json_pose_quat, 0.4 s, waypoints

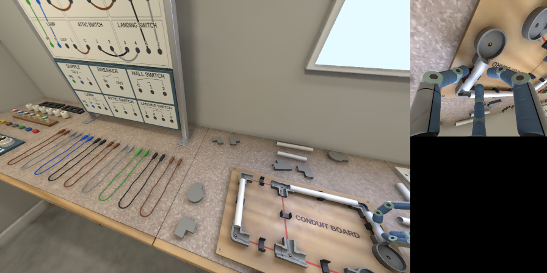R 281 -244 53, 7 40 -91, 14 90 41, 35, tips 0 -28 147, 20 14 146, -20 13 146. Base. Camera 87 224 483, 75 12 -65, 16 -99 0
{"arm": {"position": [0.281, -0.244, 0.053], "rotation": [0.018, 0.074, 0.975, 0.206], "gripper": 0.035, "thumb": [0.000, -0.028, 0.147], "index": [0.020, 0.014, 0.146], "middle": [-0.020, 0.013, 0.146]}, "base": [0.000, 0.000, 0.000]}

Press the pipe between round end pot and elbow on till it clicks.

{"arm": {"position": [0.293, -0.254, 0.056], "rotation": [-0.003, 0.068, 0.997, 0.023], "gripper": 0.039, "thumb": [0.000, -0.027, 0.146], "index": [0.023, 0.014, 0.146], "middle": [-0.023, 0.014, 0.147]}}
